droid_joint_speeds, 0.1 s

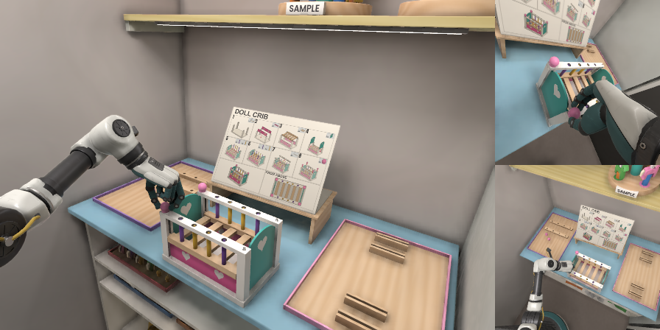R joints 29 -5 75 -39 -91 68, 537 -288 179, 0 1 -100, 32 -95 -1, 18, tips 15 28 124, 23 61 125, 6 61 125, -9 41 57, -21 41 52. Torso joints 440. Base. Camera -99 -637 601, 90 19 -40, 22 -97 3

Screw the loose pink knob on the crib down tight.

[-0.01, 0.00, 0.01, 0.00, 0.00, 0.00, 0.96, 0.000, 0.000, 0.000, 0.000, 0.000, 0.000, 0.000, 0.000, 0.000, 0.000, 0.000, 0.000, 0.000, 0.000, 0.000, 0.000, 0.000, 0.000, 0.00]
